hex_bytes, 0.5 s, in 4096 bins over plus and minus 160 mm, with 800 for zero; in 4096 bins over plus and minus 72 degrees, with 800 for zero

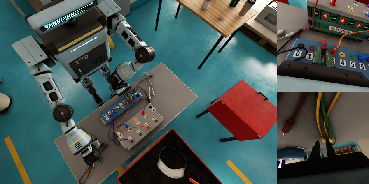R -329 1117 98, -33 76 56, -86 0 -50, 21. L -53 1086 394, 50 61 -61, -77 -1 -64, 11. Base. Camera 1149, 1 92 39, 100 -2 0

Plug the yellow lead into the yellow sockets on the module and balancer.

77C806899800800800CEE81E8067E7800800800FFF800800800
